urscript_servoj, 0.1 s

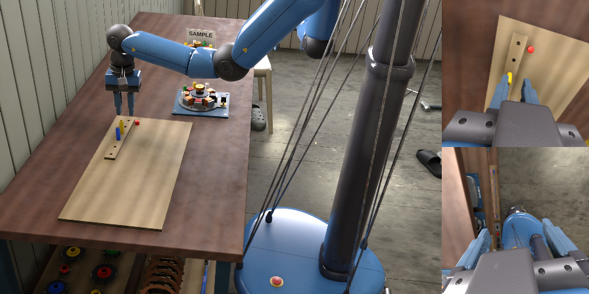R joints 71 -7 121 0 -114 0, 178 -493 108, 0 0 -100, -94 -33 0, 94. L joints -8 30 68 0 -98 -71, 608 140 89, 0 -1 -100, -98 -19 0, 26. Torso joints 718. Base. Camera 110 1288 783, 14 -82 -55, -98 -21 5
servoj([1.2321, -0.1305, 2.1127, 0.0013, -1.9859, 0.0054]) # right
rq_move(0) # right
servoj([-0.1415, 0.5193, 1.1887, 0.0048, -1.7022, -1.2333]) # left
rq_move(185) # left
set_torso([0.718])
set_base([0.000, 0.000, 0.0000])

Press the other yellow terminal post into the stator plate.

servoj([1.2332, -0.1299, 2.1114, 0.0012, -1.9854, 0.0043]) # right
servoj([-0.1131, 0.5365, 1.1501, -0.0001, -1.6771, -1.2617]) # left
set_base([0.000, 0.000, 0.0001])
